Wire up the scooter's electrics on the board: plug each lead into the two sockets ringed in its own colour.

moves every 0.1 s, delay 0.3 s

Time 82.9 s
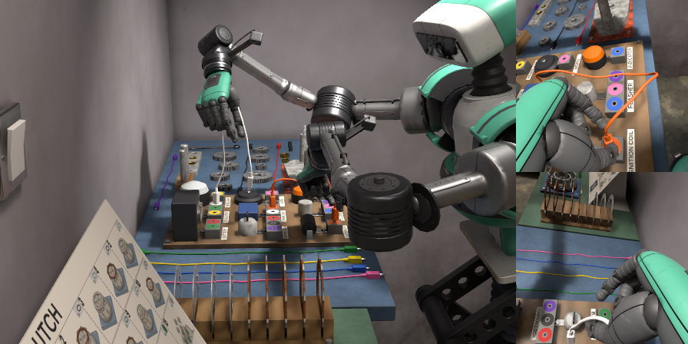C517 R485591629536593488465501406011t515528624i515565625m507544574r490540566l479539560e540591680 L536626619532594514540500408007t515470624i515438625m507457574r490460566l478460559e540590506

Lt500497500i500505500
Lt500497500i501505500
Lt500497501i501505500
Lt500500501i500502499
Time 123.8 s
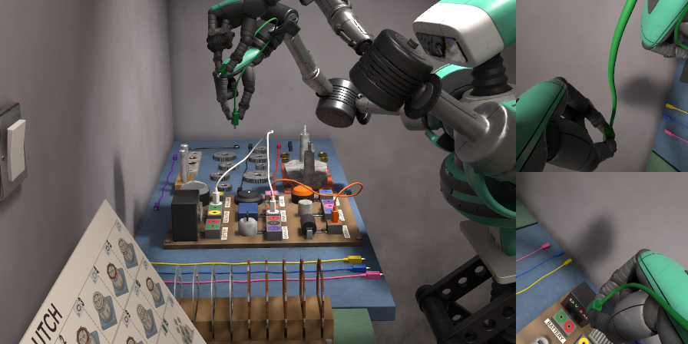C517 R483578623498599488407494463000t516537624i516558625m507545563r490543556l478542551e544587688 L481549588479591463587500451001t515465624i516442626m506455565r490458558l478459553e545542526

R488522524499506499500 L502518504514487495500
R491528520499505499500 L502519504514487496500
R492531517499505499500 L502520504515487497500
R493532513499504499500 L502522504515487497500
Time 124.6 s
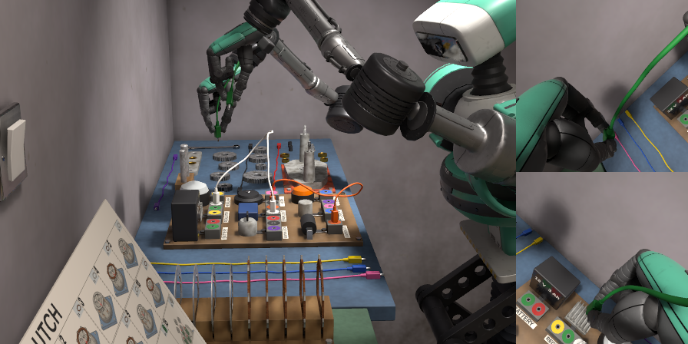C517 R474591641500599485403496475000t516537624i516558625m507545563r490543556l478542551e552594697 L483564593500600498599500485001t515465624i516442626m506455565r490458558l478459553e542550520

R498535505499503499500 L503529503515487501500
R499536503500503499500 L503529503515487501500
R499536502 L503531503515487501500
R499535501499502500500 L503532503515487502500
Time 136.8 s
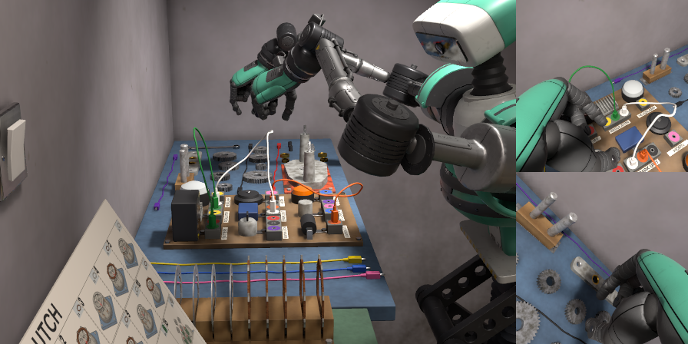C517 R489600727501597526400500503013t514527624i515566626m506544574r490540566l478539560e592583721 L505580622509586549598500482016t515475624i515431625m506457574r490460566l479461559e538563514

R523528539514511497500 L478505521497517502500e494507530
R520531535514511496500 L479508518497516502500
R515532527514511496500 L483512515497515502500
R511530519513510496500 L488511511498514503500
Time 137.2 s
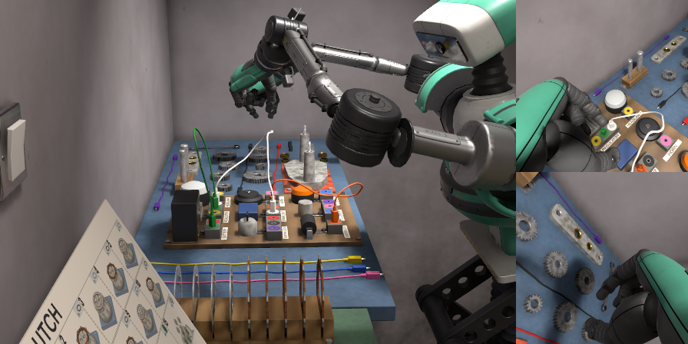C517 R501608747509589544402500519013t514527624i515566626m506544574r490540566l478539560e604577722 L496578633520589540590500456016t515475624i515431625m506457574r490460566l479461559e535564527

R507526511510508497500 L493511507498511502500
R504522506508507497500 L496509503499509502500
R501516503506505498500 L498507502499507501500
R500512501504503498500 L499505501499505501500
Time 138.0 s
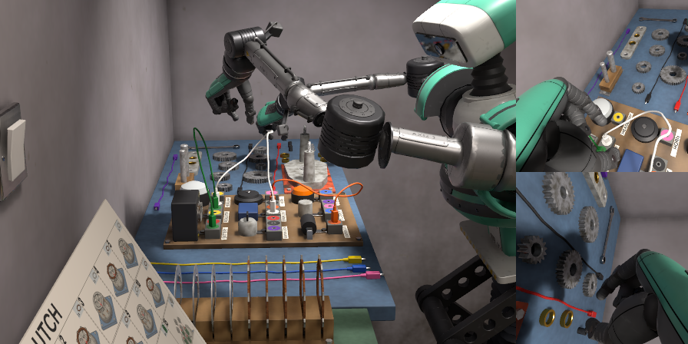C517 R509627762527573563408500540013t514527624i515566626m506544574r490540566l478539560e603579722 L488585640527592527571499430016t515475624i515431625m506457574r490460566l479461559e533569542

R500500500
hold
L500500499
L500500499
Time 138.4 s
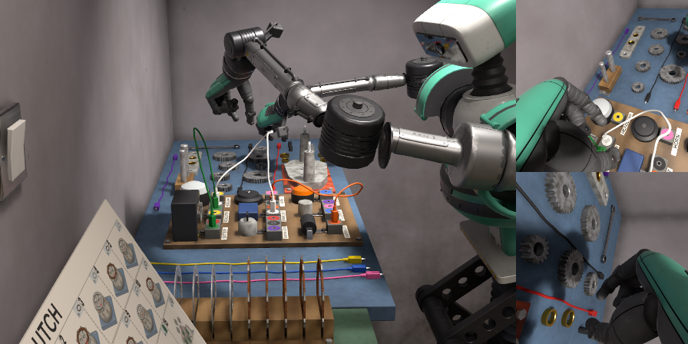C517 R509627761528573563409500541013t514527624i515566626m506544574r490540566l478539560e602580722 L488585640527592527571500429016t515475624i515431625m506457574r490460566l479461559e533569542

hold
hold
B500497500
B500489499
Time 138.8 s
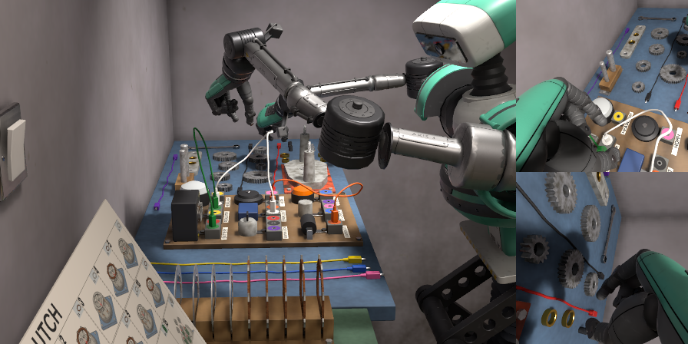C517 R509627762528573563409500540013t514527624i515566626m506544574r490540566l478539560e602580722 L487585640527592527571500429016t515475624i515431625m506457574r490460566l479461559e533569542

B499476499
B499464500
B499455500
B500450500
B500448499
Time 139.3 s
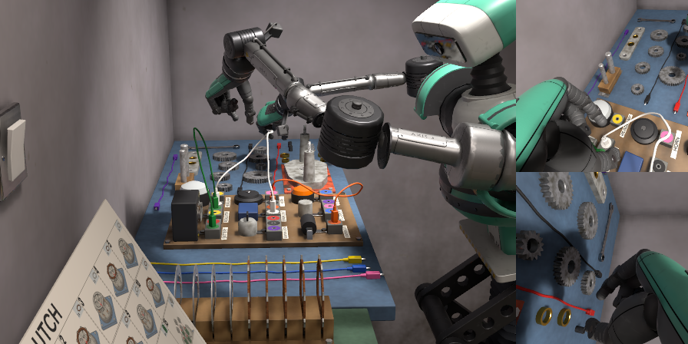C517 R510626765528572563409500541013t514527624i515566626m506544574r490540566l478539560e603580726 L487585643527592527571500429016t515475624i515431625m506457574r490460566l479461559e533569546

B500450500
B500456500
B500465500
B500476499
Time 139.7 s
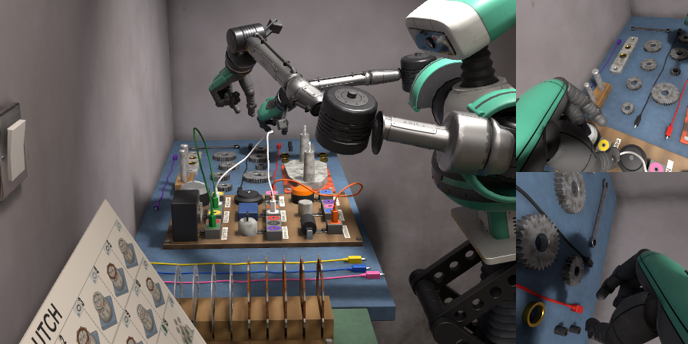C517 R510627785528573563409500541013t514527624i515566626m506544574r490540566l478539560e603580745 L488585664527592527571500429016t515475624i515431625m506457574r490460566l479461559e533569565

B499488500
hold
hold
hold
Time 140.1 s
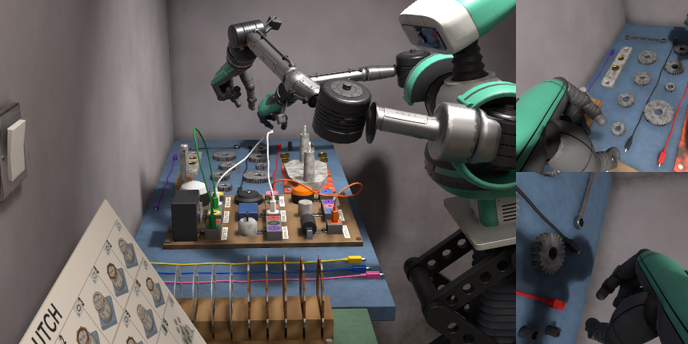C517 R511628801528573562409500541013t514527624i515566626m506544574r490540566l478539560e603580760 L488585680527593526571499429016t515475624i515431625m506457574r490460566l479461559e533569581

hold
hold
hold
hold
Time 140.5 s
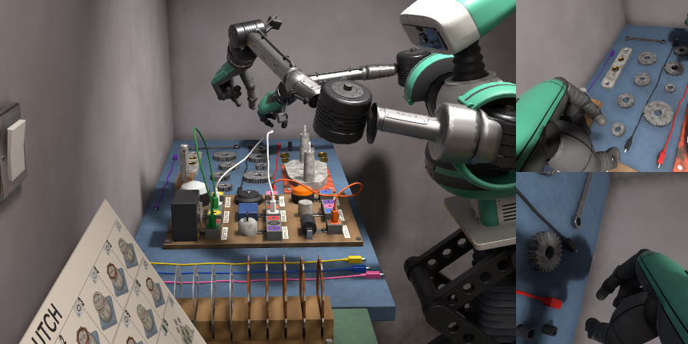C517 R511627800528573563409500541013t514527624i515566626m506544574r490540566l478539560e604580761 L488585679527592527571500429016t515475624i515431625m506457574r490460566l479461559e534569581

hold
R499499499
R495495499501499500500
R486487497502498501500
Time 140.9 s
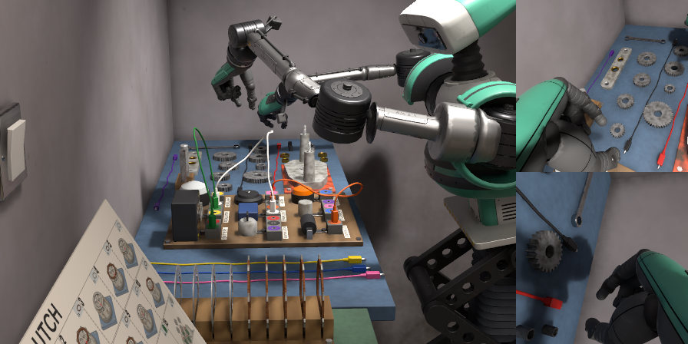C517 R511627801528573563409500541013t514527624i515566626m506544574r490540566l478539560e604580761 L488585680527592527571500429016t515475624i515431625m506457574r490460566l479461559e534569581

R477478495504497502500
R472472494505496502500
R471469495504497501500e475523495
R475469497502499501500e474526494
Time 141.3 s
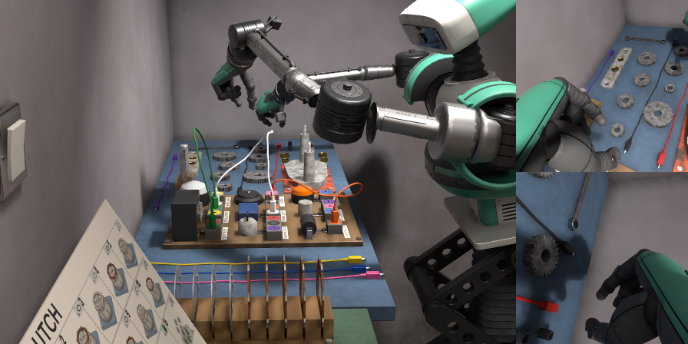C517 R508625801527572564408499539013t514527624i515566626m506544574r490540566l478539560e602581761 L488585680527592527571500429016t515475624i515431625m506457574r490460566l479461559e534569581

R484477500e475529492
R491483503499502500500e478528491
R498492506497503499500e482526490
R503499507496503498500e486522491
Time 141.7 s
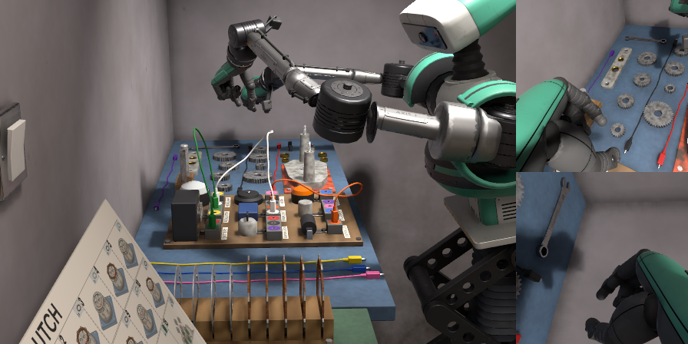C517 R497613799523570568407496536013t514527624i515566626m506544574r490540566l478539560e592589759 L488585679527592527571500429016t515475624i515431625m506457574r490460566l479461559e534569581

R505502506497503498500e490516493
R503502504498502498500e494510495
hold
R500499500500500500500
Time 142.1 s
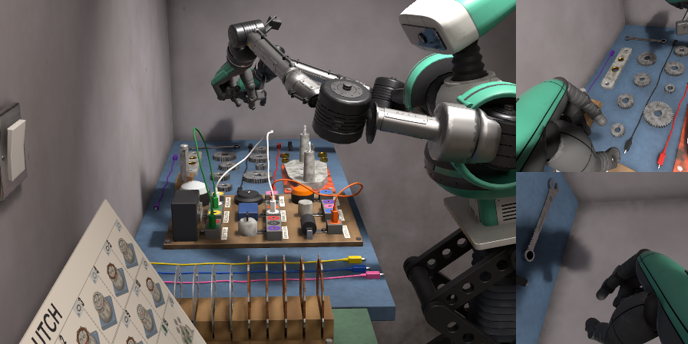C517 R495609800526572564408498539013t514527624i515566626m506544574r490540566l478539560e585599756 L488585680527592527571500429016t515475624i515431625m506457574r490460566l479461559e534569581

hold
hold
hold
hold
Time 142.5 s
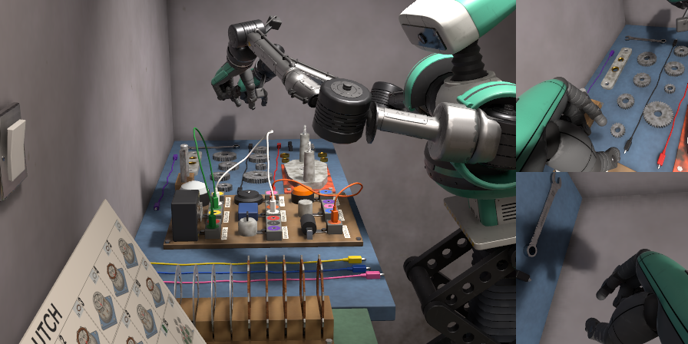C517 R496610801528573563409500541013t514527624i515566626m506544574r490540566l478539560e583602755 L488585680527592527571500429016t515475624i515431625m506457574r490460566l479461559e534569581

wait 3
R507499499 L500503499
R515501499 L500508499
R522509499 L500516499
R525520499500501501500e537480513 L501522499
R523526499e535483510 L500525499
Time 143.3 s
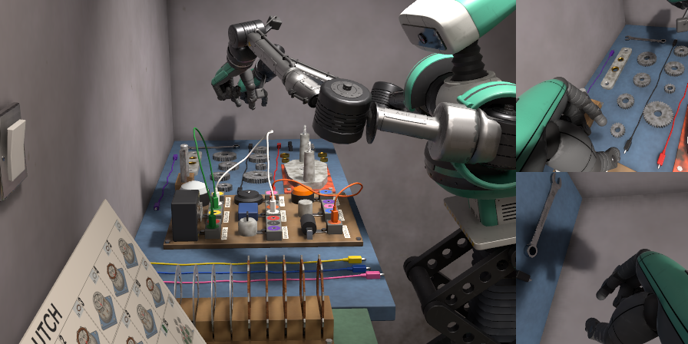C517 R496610801528573563409500541013t514527624i515566626m506544574r490540566l478539560e584601755 L488585680527592527571500429016t515475624i515431625m506457574r490460566l479461559e534569581

R519527498e526498504 L500524499
R515526499 L499522498
R511524500 L499518499
R507518500 L500513500
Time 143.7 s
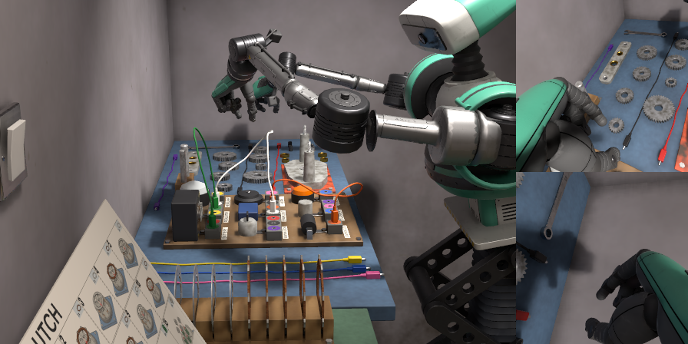C517 R505616801527573563409499541013t514527624i515566626m506544574r490540566l478539560e597595759 L488593679527592527571500429016t515475624i515431625m506457574r490460566l479461559e533574579

R503513500 L501508500500500501500
R501506500 L501504499
L500502499
hold
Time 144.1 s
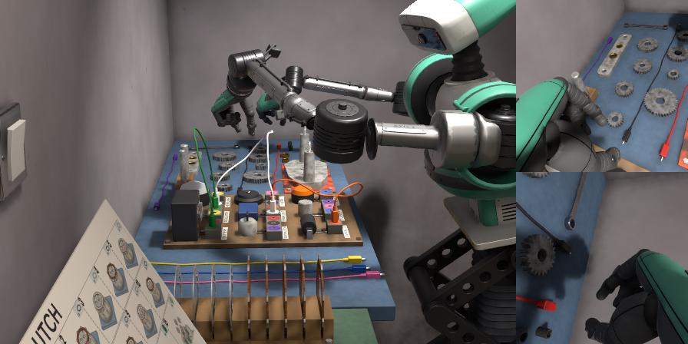C517 R509625800527573563409499541013t514527624i515566626m506544574r490540566l478539560e602601759 L488600679527592527571500429016t515475624i515431625m506457574r490460566l479461559e533578577

L500500500
R501500500
hold
hold
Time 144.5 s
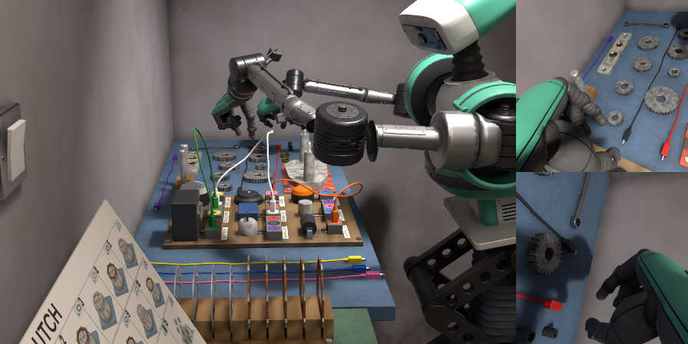C517 R510627800528573563409499541013t514527624i515566626m506544574r490540566l478539560e603602758 L488602679527593527571500429016t515475624i515431625m506457574r490460566l479461559e532578577

hold
hold
L500499500
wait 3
R500500500500501500500t500504500i500496500
R500502500501502499500t501506499i501493498m500500499l501500499
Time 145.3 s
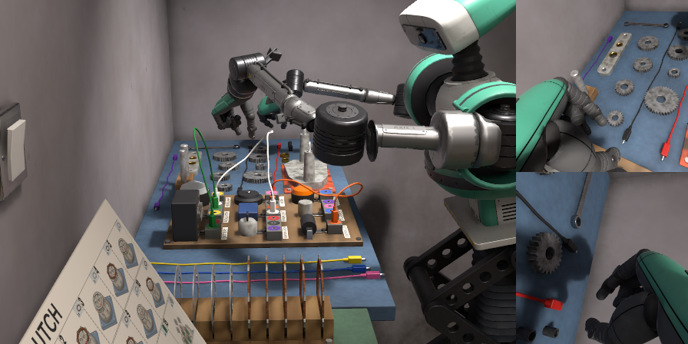C517 R510627800528573563409499541013t514527624i515566626m506544574r490540566l478539560e603602758 L488602679527593527571500429016t515475624i515431625m506457574r490460566l479461559e533578577

R500505499502504498500t501501501i500498500m499500500l501500500
R500510498503505498500t500502499i500497499m499500500
R500520497505507498500t501512496i502487496m500500498r500500498l500500498
R501530497506509497500t500503499i500498499m501500500r500501500l500500499
R501531497505508497500t501509498i501493498m501500498r500501498l500500498
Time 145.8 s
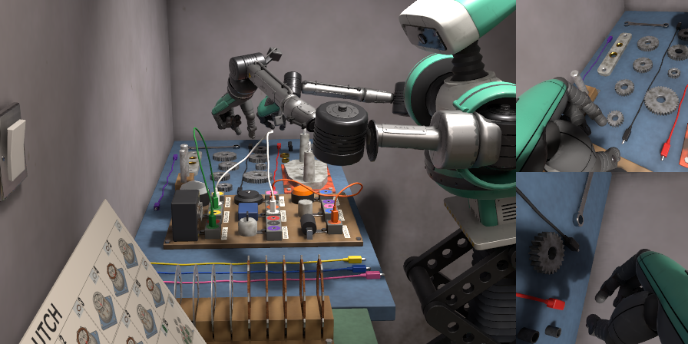C517 R510628800531571563410500545008t515530624i516562625m506544574r490540566l479539560e602601759 L488602679527593527571500429016t515475624i515431625m506457574r490460566l479461559e533578577

R500525498503506498500t500495502i499505502m500500501r500500501l500500501
R500517499502503499500t500504499i500496499m500500499r500500499l500500499
R500511499501502499500t500492503i499509503m500500502r500500501l500500501
R501509500t502491503i498509502r500500501l500500501
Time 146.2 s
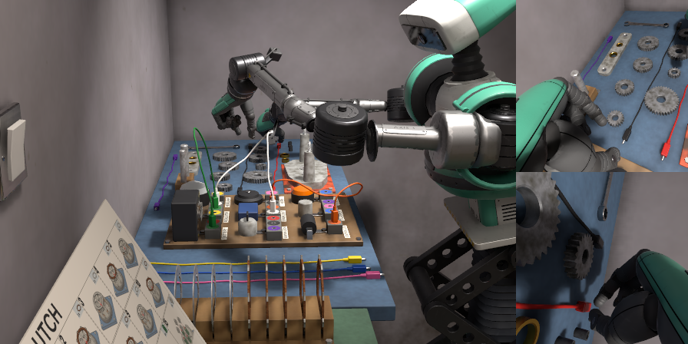C517 R511638799540566564415500553000t516537622i517555623m507544573r490541565l479539558e597605757 L488602679527593527571500429016t515475624i515431625m506457574r490460566l479461559e533578577

Rt505489503i499509502 L500500501
Rt508491503i500502501
Rt510497502i500499500
Rt502502500
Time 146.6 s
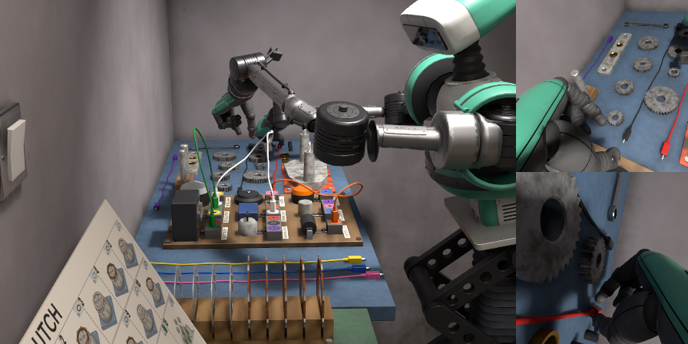C517 R510641799543564564417499556002t509535623i516561625m507544574r490540565l479539559e595608755 L488602678526593527571500429016t515475624i515431625m506457574r490460566l479461559e533578577

Rt502503499
Rt502504499
Rt503504499i500499499
R501502501500500500500
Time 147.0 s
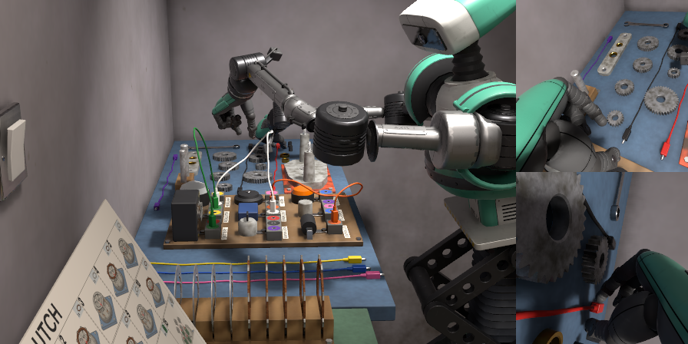C517 R511642799543564564417500556011t514527625i515563626m507544575r490540566l479539559e595608755 L488602679527593527571500429016t515475624i515431625m506457574r490460566l479461559e533578577

R501500501i500498500
Rt501506500i500496500
hold
R500500501i501495500
Rt500501500i500499500
Rt501506498i501494498m500500499r500500499
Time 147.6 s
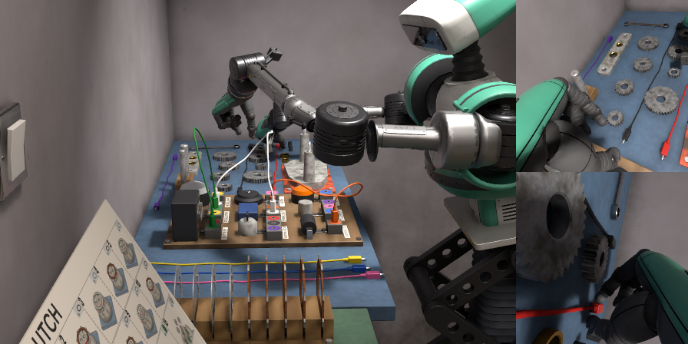C517 R511642799543564564417499556006t515531624i515562625m507544575r490540566l479539559e595608756 L488602679527593527571500429016t515475624i515431625m506457574r490460566l479461559e532578577

Rt501511496i501490496m500500497r500500497l501500497
Rt501508497i501492497
Rt500504499i501495499m500500497r500500497
Rt500503499m500500497r500500497l500500498
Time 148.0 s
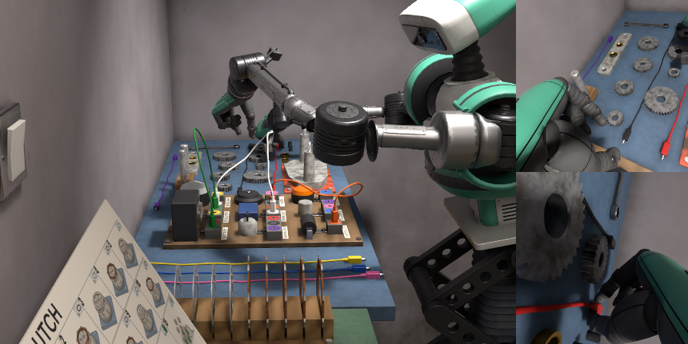C517 R511642799543564564417499556003t515534625i515560626m507544574r490540566l479539559e595608756 L488602679527593527571500429016t515475624i515431625m506457574r490460566l479461559e533578577

Rt500504499i501494498m500500497l500500498
Ri501495498m500500497r500501497l500501498
Ri501494498m500500497
Rt500505499l500501499
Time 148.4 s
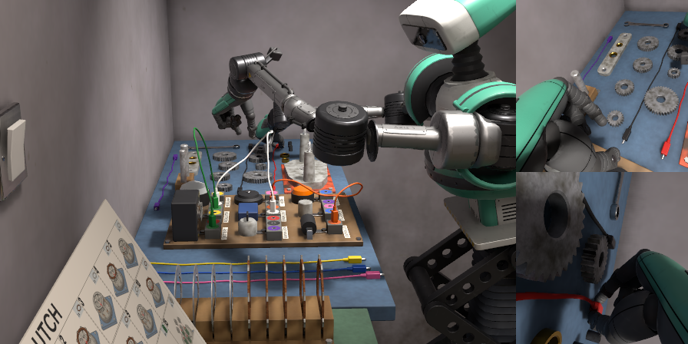C517 R511642799543564564417499556001t515535624i516560625m507544570r490540562l479539556e595608756 L488602679527593527571500429016t515475624i515431625m506457574r490460566l479461559e533578577

Rt500504499i500496499
Rt500501500i500499500m500500501r500500501
Rt500499500i500501500l500499501
Rt500498500i500501500
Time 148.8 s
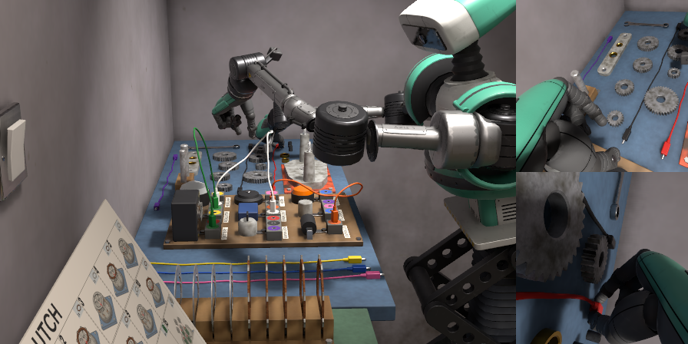C517 R511642799543564564417499556001t515535624i516560625m507544567r491541559l479540554e595608756 L488602679527593527571500429016t515475624i515431625m506457574r490460566l479461559e533578577

Rt500498500i500502500
hold
hold
hold
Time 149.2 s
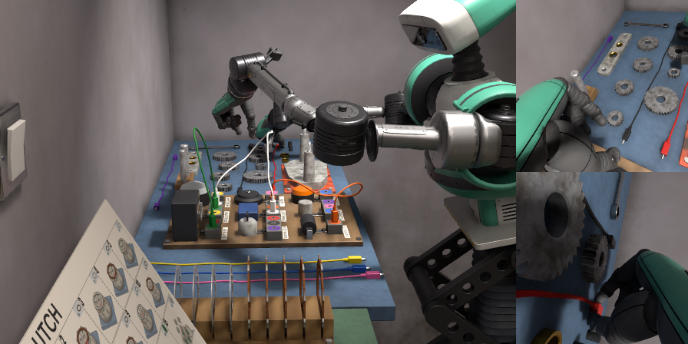C517 R511642799543564564417499556004t515533624i516560625m507544568r491541560l478540555e595608756 L488602679527593527571500429016t515475624i515431625m506457574r490460566l479461559e533578577

Rt500504500i500498500m499499506r499499506l500499505
Rt500505500i500496500
hold
Rt501503499i501497499r500500501
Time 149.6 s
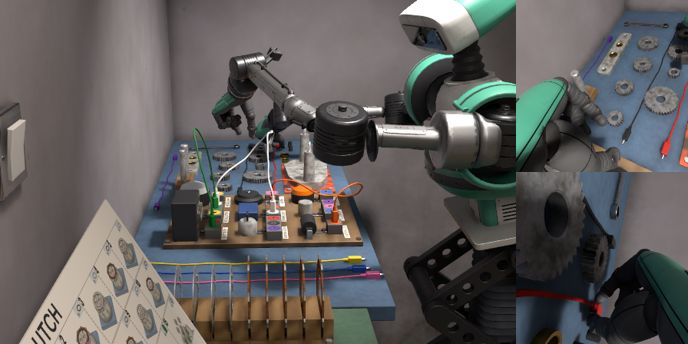C517 R511642799543564564417499556005t515533624i516561625m507544568r491541560l478540555e595608756 L488602679527593527571500429016t515475624i515431625m506457574r490460566l479461559e533578577

Rt501507497i501493497m500501498r500500498l501501498
Rt501508497m500500497r500500497
Rt501504499i501495499m500500497r500500497l501501497
Rm500500497r500500497
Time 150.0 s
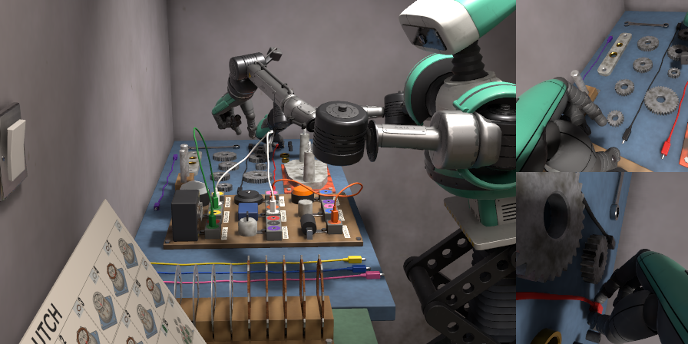C517 R511642799543564564417499556001t515535624i516560625m506543574r490540566l478539560e595608756 L488602679527593527571500429016t515475624i515431625m506457574r490460566l479461559e533578577

Rm500500497r500500497l500500498
Rt500506498i501494498m500500497r500500497l500500498
Rt500508497i501493497m500500497r500501497l500501498
Rt500509497i501491497m500500497l501501498
